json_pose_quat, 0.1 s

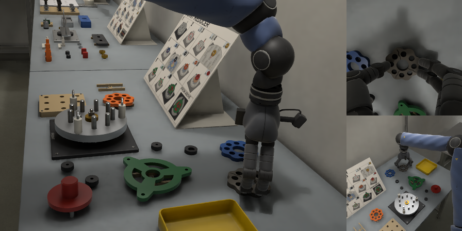R 689 -838 24, 3 1 -100, -68 -73 -3, 66, tips 0 -45 171, 15 44 171, -15 43 170. Base. Camera 141 -1259 450, 56 72 -41, 81 -58 8
{"arm": {"position": [0.689, -0.838, 0.024], "rotation": [0.010, -0.929, 0.368, -0.014], "gripper": 0.066, "thumb": [0.000, -0.045, 0.171], "index": [0.015, 0.044, 0.171], "middle": [-0.015, 0.043, 0.170]}, "base": [0.000, 0.000, 0.000]}

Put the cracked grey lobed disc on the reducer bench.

{"arm": {"position": [0.689, -0.838, 0.023], "rotation": [0.010, -0.929, 0.369, -0.015], "gripper": 0.051, "thumb": [0.000, -0.032, 0.168], "index": [0.015, 0.034, 0.169], "middle": [-0.015, 0.034, 0.168]}}
